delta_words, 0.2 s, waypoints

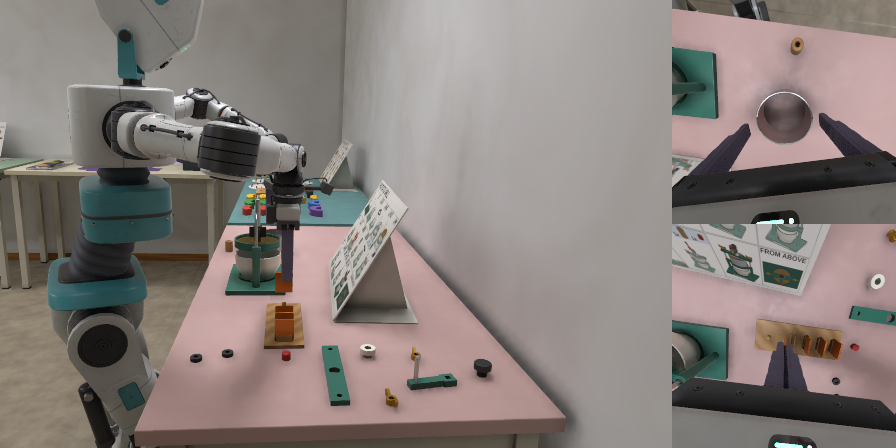R -95 371 1079, 0 100 0, 10 0 -99, 3. L -182 382 1600, 0 100 0, -36 0 93, 128. Base. Camera 474, 1 23 97, 100 -4 0

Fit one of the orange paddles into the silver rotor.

R left 7 up 28 away 44 tipaway 0 close 3 L down 1 tipaway 0
